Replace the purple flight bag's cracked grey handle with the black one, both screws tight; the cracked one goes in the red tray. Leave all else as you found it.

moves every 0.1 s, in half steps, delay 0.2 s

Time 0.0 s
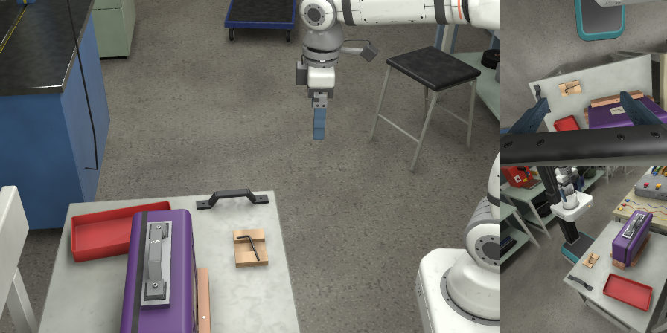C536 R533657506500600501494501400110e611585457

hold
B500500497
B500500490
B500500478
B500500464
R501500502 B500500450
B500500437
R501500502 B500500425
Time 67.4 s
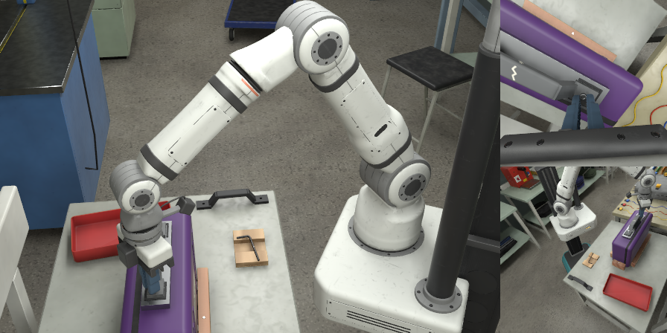C536 R453707443500600500568500426009e525601478

R506500498500398500500
R506500498500394500500
R507500500500392500500
R506500501500392500500
R506500501499392498500
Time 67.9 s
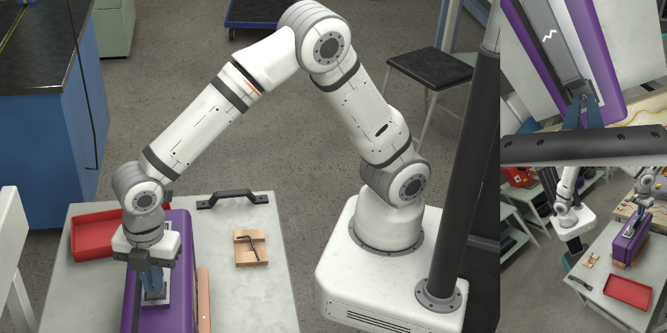C536 R455707443500600500600500499009e526600478

R505500504497392500500
R505500504498392501500
R504500505498398501510
R502500503500434500504
R500500500500482500500
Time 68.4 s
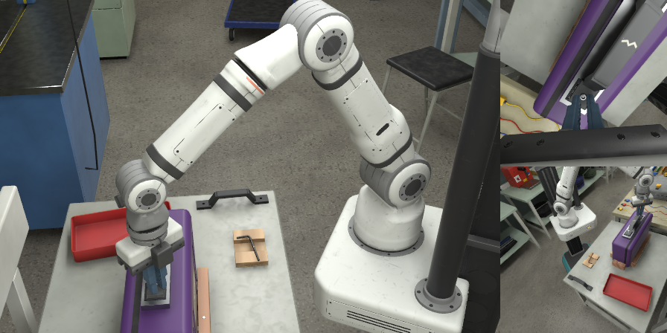C536 R456707443500600499554501584009e527600479

R499500498501540502500
R496500498500582500500
R495498496500604500500
R495500496502610499500
R495500496502610499500
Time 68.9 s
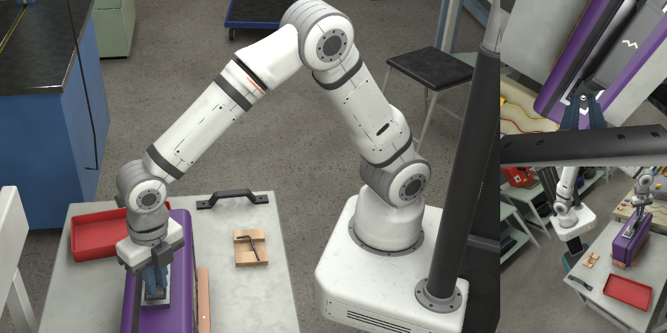C536 R456707443500600499584501554013e527600479

R494500499500610500500
R494500502500610500500
R494500502500610500500
R494500502502610499500
R495500504500602500487
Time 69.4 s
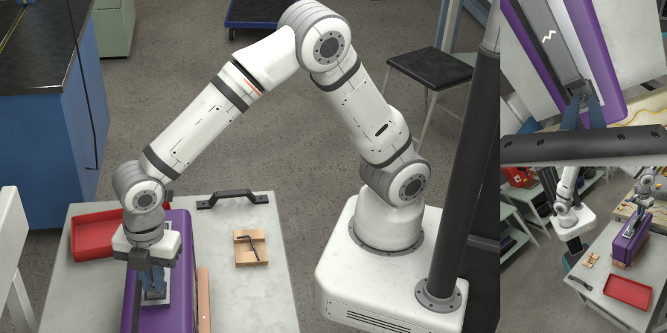C536 R454707443500600500587500451013e525601478

R497498502500566500500
R498498501500528500500
hold
R500498497500492500500
R502498496500454500500
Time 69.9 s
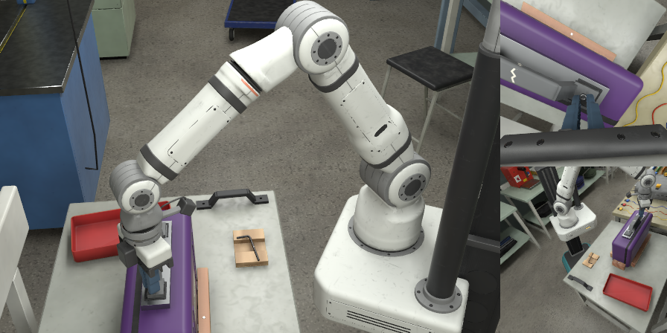C536 R453707443500600500561500421009e525601478

R505498496498414501500
R505498496498394501500
R506498498500390500500
R507498500500388500500
R507498500500388500500
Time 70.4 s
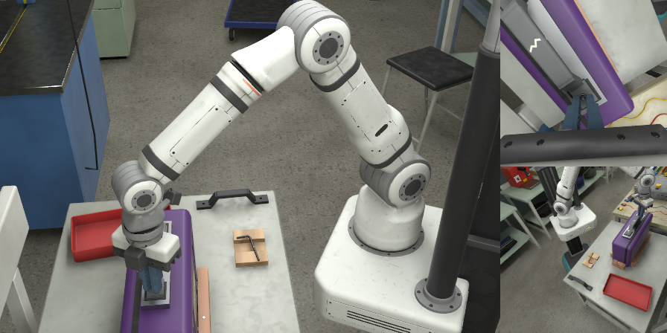C536 R454707443500600500598500479008e526601478

R507498502500388500500
R505498504500388500500
R505498504500388500500
R504498505498396501510
R502498503498432501504
